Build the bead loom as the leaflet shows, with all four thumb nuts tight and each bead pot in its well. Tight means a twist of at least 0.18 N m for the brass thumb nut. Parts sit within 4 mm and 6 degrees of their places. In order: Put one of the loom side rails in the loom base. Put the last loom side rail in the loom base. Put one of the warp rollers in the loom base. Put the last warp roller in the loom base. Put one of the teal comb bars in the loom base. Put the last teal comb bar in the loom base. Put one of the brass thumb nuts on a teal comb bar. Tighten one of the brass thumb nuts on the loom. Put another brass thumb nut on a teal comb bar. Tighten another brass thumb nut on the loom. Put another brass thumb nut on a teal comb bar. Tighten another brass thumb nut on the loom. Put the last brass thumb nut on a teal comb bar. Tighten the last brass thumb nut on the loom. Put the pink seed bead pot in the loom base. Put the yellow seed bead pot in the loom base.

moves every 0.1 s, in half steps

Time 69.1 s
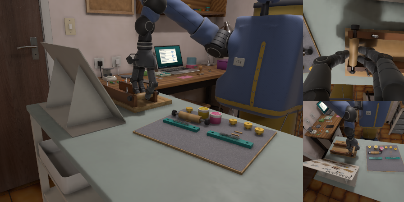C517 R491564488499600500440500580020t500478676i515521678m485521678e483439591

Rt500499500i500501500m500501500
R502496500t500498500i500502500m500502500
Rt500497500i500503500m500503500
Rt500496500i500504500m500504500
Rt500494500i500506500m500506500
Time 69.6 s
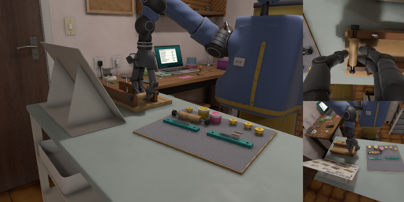C517 R491564488499600500440500580029t500474677i515525678m485525678e483439591

hold
hold
hold
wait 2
R504458499
R508420497498504500500
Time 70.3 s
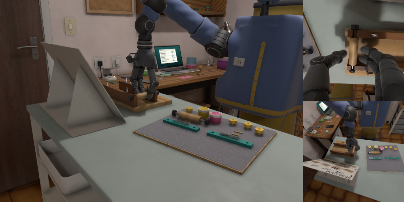C517 R491563488499600500440500580037t500470677i515529678m485529678e484437592

R523422479498522500500
R541452460500542500500e517484463
R553488445502554500500e508498438
R557512440502560500500e499514432
R559522440500562498500e493524430
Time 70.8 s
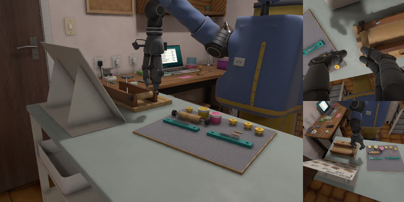C517 R501551478499600500474500597037t500469677i515529678m485529678e488434583

R559522442498562498500e495526432
R561520442498564500500
R561522442500564500500
R561522442500562500500
R557522442498560500500
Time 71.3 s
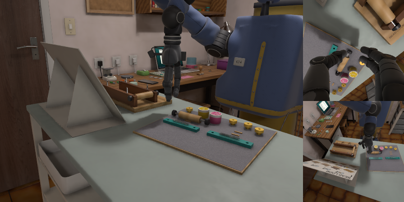C517 R516558462499600501533500595037t500469677i515529678m485529678e488440563

R552518451498554498500e505526443
R543514460498544498500
R531510472498530500500
R518506484500518500500
R509500493500508500500
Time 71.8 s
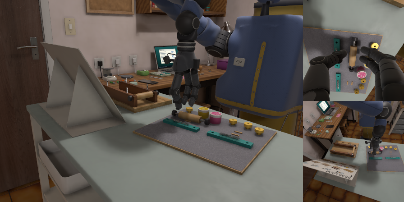C517 R526562452500600500564500577037t500469677i515529678m485529678e490445551

hold
hold
hold
hold
R502526500500502500500
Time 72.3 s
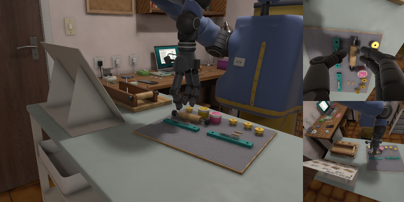C517 R526562452500600500565500576037t500469677i515529678m485529678e490445551

R502550502500504500500
R502550502
R502530500
R504512499
hold
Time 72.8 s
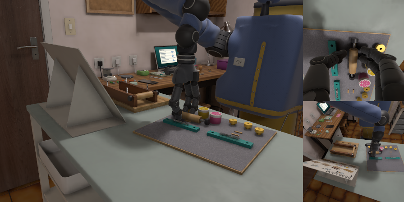C517 R526572452500600500566500575037t500469677i515529678m485529678e487451548

R502498500
Rt500504500i500496500m500495500
Rt500511500i500489500m500489500
Rt500506498i500496499m500496499
Rt500502500i500498500m500497500
Rt500502500i500499500m500498500
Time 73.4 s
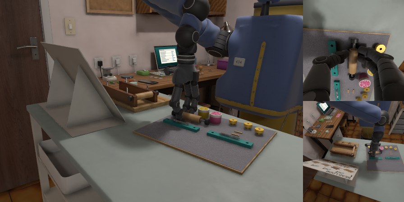C517 R526572452500600500566500575025t500476676i515523677m485523678e487451548

Rt500510498i500492499m500491498
Rt500518494i500486496m500486496
Rt500521491i500483494m500482493
Rt500519492i500486495m500484494
Rt500517493m500485495
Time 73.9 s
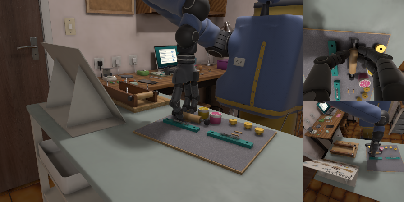C517 R526572452500600500566500575020t500479676i515521678m485521678e487451548

Rt500516494i500487496m500486495
Rt500515494
Ri500488496m500487495
R502492500t500514495m500487496
R502464500e507480509
R497436496m500488496e514466516
R475438477i500489496e515472506
R446462457e512492486
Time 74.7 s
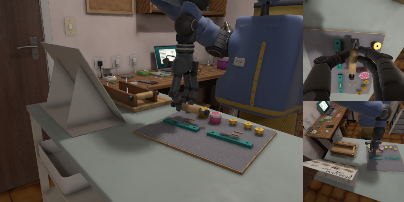C517 R524562450500600500566500575020t500479676i515521678m485521678e490446550

R425492439t500513495e508510469
R419516436e505524459
R421528438e504530455
R432530446i500490497e503532459
R455532464
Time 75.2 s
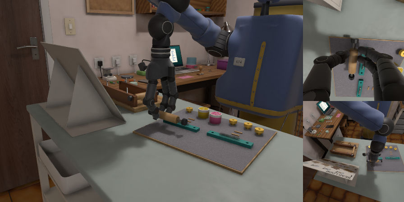C517 R504565435501600501566499575020t500479676i515521678m485521678e492451540

R475530479
R493524493
R500514498
hold
Rt500510496i500492497m500491497
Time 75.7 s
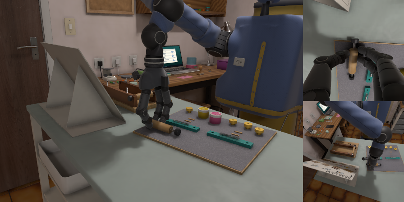C517 R499572432500600500566500575020t500479676i515521678m485521678e491454537

Rt500503499i500497499m500497499
Rt500499500i500501500m500501500
Rt500498500i500502500m500502500
Rt500497500i500504500m500503500
R504498499t500496500i500504500m500504500
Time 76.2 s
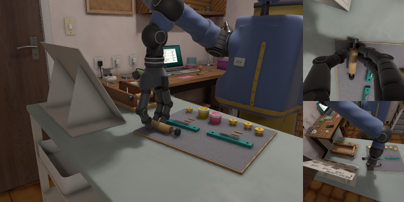C517 R499572431500600500566500575026t500475677i515524678m485524678e491454537

Rt500495500i500505500m500505500
Ri500503500
hold
hold
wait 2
R515498490
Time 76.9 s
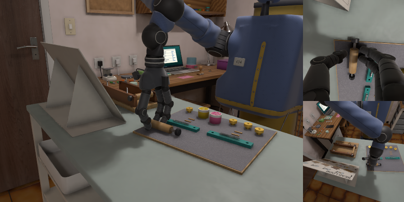C517 R499572431500600500566500575034t500471677i515528678m485528678e491454537

R525498478
R527498476
R522498483
hold
R506498499
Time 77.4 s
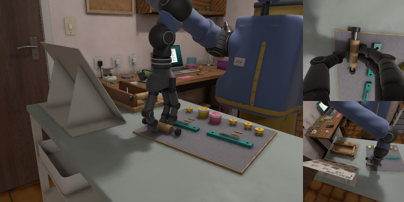C517 R504572427500600500566500575034t500471677i515528678m485528678e494455533

Rt500504500i500496500m500495500
Rt500505500i500495500m500494500
Rt500505500
Rt500505500i500495500m500494500
Rt500505500i500495500m500495500
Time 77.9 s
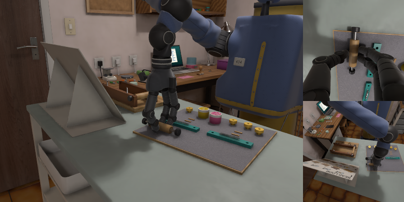C517 R504572427500600500566500575024t500476677i515523678m485522679e494455533

Rt500501500i500499500m500499500
Rt500507497i500495498m500494497
Rt500514494i500490496m500488495
R502498500t500516493i500488495m500487495
Rt500516494i500488496
Rm500487496
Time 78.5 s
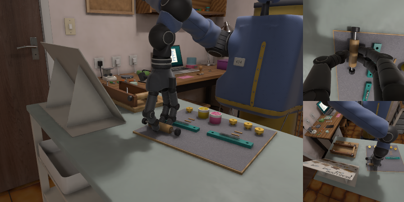C517 R504572427500600500566500575020t500478676i515521678m485520678e494455533

Rt500516494i500488496
hold
R502490500
R502458500
R499426508500498500500e516460516
R483420541500486500500
R466436577500472500500
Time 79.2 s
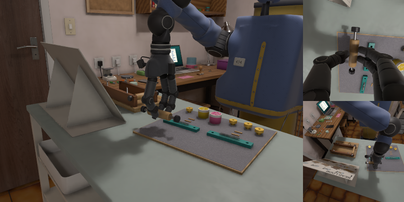C517 R503562428500600500564500577020t500478676i515521677m485520678e496447538

R453458601500466500500
R450472608502462500500e473470600
R450476609502460500500e477472600
R450476609502460500500e479474604
R450476611502460500500e483478603
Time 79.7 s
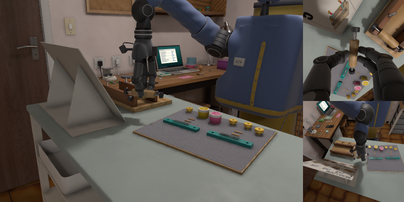C517 R489552459500600499531501595020t500478676i515521677m485520678e488438567

R448476612502460500500e487482603
R448478612502460500500e491486602
R448482612502462500500e493490602
R448490612502462500500e495496600
R448494612502460502500e497500597
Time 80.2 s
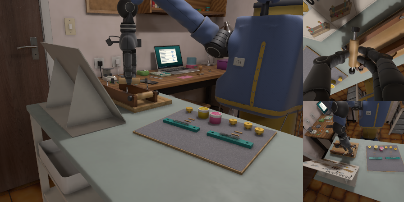C517 R475548487500600499498501600020t500478676i515521677m485520678e486434597

R450496611502460502500e498502595
R450496611502460500500e500504595
R448496612502460500500e504508592
R448498612502460502500e506512590
R450504608502462502500e494534590
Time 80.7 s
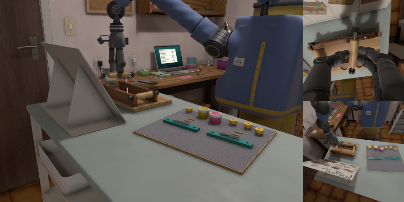C517 R459548520500600499458501591020t500478676i515521677m485520678e487436625

R455514599502466502500e483552585
R467528573502474500500
R482532545502484500500
R492524519502492502500
R497514508502496502500
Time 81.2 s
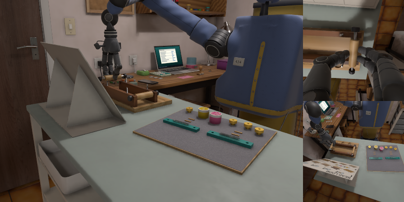C517 R451555538501600499440501580020t500478676i515521677m485520678e484445640

hold
hold
hold
R502496500
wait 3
R502498500498498502500
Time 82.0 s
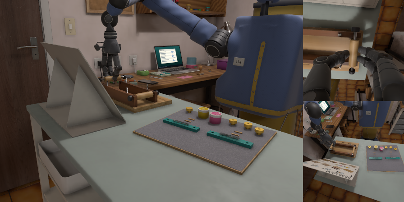C517 R450556538501600500439500579020t500478676i515521677m485520678e484446640

R502500502
R502502502498498502500
R502506500
R502508500
R504508499
